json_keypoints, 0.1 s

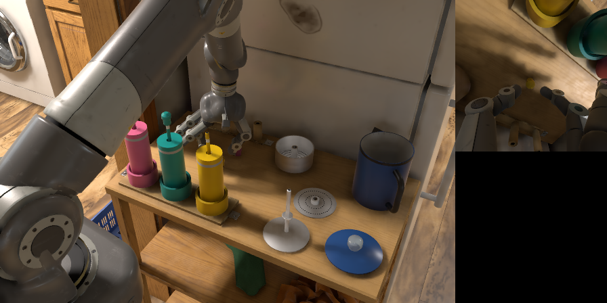R 657 170 60, -5 7 -100, -62 78 8, 36, tips 0 -31 175, 30 123 158, 0 28 178, -30 124 157. Base. Camera -95 -447 823, 61 48 -62, 60 -80 -3
{"arm": {"points": [663.6, 162.2, 180.0, 674.9, 148.3, 58.1, 640.1, 192.1, 62.8], "thumb": [0.0, -31.0, 175.3], "index": [30.3, 123.5, 158.1], "middle": [0.0, 28.4, 177.6], "ring": [-30.3, 124.0, 157.4]}, "base": [0.0, 0.0, 0.000]}

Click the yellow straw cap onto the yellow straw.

{"arm": {"points": [664.0, 161.3, 157.8, 672.7, 151.0, 36.0, 642.4, 189.7, 40.6], "thumb": [0.0, -27.0, 176.3], "index": [30.3, 125.2, 157.3], "middle": [0.0, 24.4, 178.6], "ring": [-30.3, 124.2, 157.1]}}
